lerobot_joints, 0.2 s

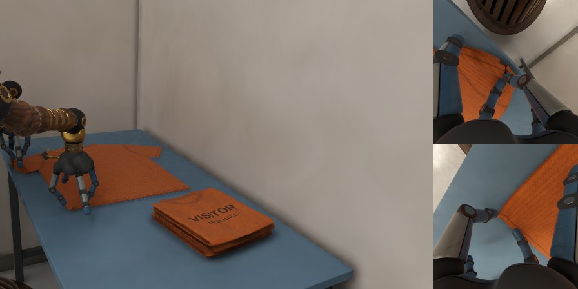R joints 90 45 -138 111 29 -76 49, 377 -253 837, 0 0 -100, 100 0 0, 53, tips 0 -36 179, 143 0 160, 0 36 179, -146 0 157. L joints 5 -35 0 121 0 -85 -5, 263 253 844, 0 0 -100, -100 0 0, 0, tips 0 6 180, 115 0 177, 0 -12 180, -115 0 177. Torso joints 614. Base. Camera 21 -1631 1489, 53 79 -30, 84 -54 7
{"right_j1.pos": 90.3, "right_j2.pos": 45.2, "right_j3.pos": -137.8, "right_j4.pos": 110.9, "right_j5.pos": 29.4, "right_j6.pos": -76.3, "right_j7.pos": 49.4, "right_grip.pos": 27, "right_thumb_x.pos": 0.0, "right_thumb_y.pos": -36.3, "right_thumb_z.pos": 179.0, "right_index_x.pos": 143.4, "right_index_y.pos": 0.0, "right_index_z.pos": 159.9, "right_middle_x.pos": 0.0, "right_middle_y.pos": 36.2, "right_middle_z.pos": 179.0, "right_ring_x.pos": -145.9, "right_ring_y.pos": 0.0, "right_ring_z.pos": 157.4, "left_j1.pos": 5.3, "left_j2.pos": -35.4, "left_j3.pos": -0.5, "left_j4.pos": 120.6, "left_j5.pos": -0.2, "left_j6.pos": -85.2, "left_j7.pos": -5.0, "left_grip.pos": 0, "left_thumb_x.pos": 0.0, "left_thumb_y.pos": 6.2, "left_thumb_z.pos": 179.6, "left_index_x.pos": 115.3, "left_index_y.pos": 0.0, "left_index_z.pos": 177.1, "left_middle_x.pos": 0.4, "left_middle_y.pos": -11.6, "left_middle_z.pos": 179.5, "left_ring_x.pos": -115.4, "left_ring_y.pos": 0.0, "left_ring_z.pos": 177.1, "t1.pos": 613.5, "forward.pos": 0.0, "left.pos": 0.0, "turn_left.pos": 0.0}

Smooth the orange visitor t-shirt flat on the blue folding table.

{"right_j1.pos": 89.9, "right_j2.pos": 44.8, "right_j3.pos": -137.3, "right_j4.pos": 110.2, "right_j5.pos": 29.5, "right_j6.pos": -76.1, "right_j7.pos": 49.1, "right_grip.pos": 26, "right_thumb_x.pos": 0.0, "right_thumb_y.pos": -35.6, "right_thumb_z.pos": 178.8, "right_index_x.pos": 147.4, "right_index_y.pos": 0.0, "right_index_z.pos": 156.9, "right_middle_x.pos": 0.0, "right_middle_y.pos": 35.2, "right_middle_z.pos": 179.0, "right_ring_x.pos": -146.1, "right_ring_y.pos": 0.0, "right_ring_z.pos": 157.2, "left_j1.pos": 5.3, "left_j2.pos": -35.4, "left_j3.pos": -0.5, "left_j4.pos": 120.6, "left_j5.pos": -0.2, "left_j6.pos": -85.2, "left_j7.pos": -5.0, "left_grip.pos": 0, "left_thumb_x.pos": 0.0, "left_thumb_y.pos": -25.8, "left_thumb_z.pos": 155.8, "left_index_x.pos": 115.3, "left_index_y.pos": 0.0, "left_index_z.pos": 177.5, "left_middle_x.pos": 0.4, "left_middle_y.pos": 31.7, "left_middle_z.pos": 143.9, "left_ring_x.pos": -115.0, "left_ring_y.pos": 0.0, "left_ring_z.pos": 177.3, "t1.pos": 613.6, "forward.pos": 0.0, "left.pos": -0.1, "turn_left.pos": 0.0}
